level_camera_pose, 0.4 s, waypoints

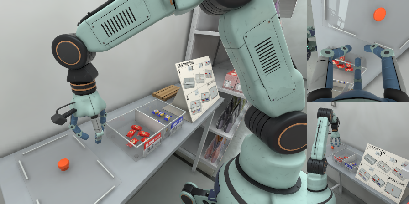R -160 315 350, 6 100 0, -64 4 77, 36, tips 0 -26 147, 23 13 146, -23 13 147. Base. Camera 413, 4 47 88, 100 -8 0
R460579338506600500436504577036t500500500i500500500m500500500 B500500500

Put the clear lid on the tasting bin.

R440585323501600500466501594036i501500500
